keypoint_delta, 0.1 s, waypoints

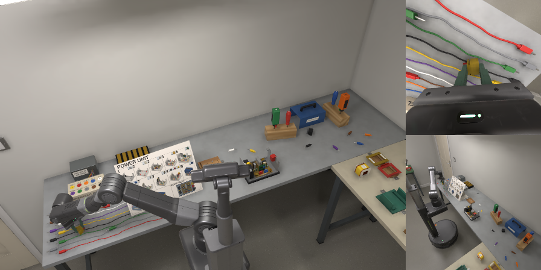R -756 1434 907, 0 100 0, -66 0 -75, 27. Base. Camera 1470, -5 67 74, 100 8 0

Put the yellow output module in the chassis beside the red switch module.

R500490500482500480518500520 B500500500
